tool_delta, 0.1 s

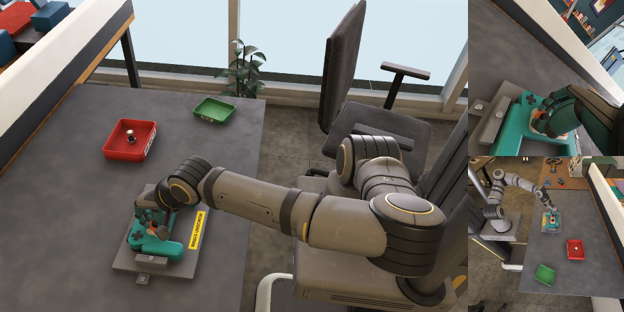R -158 620 428, 0 100 -2, -84 1 54, 19, tips 19 25 103, 21 54 105, 5 60 106. Base. Camera 1560, 1 70 72, 100 -1 0

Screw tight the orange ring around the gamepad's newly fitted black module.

R496500501499499581485t494515496i498491497m500487496 B500500500
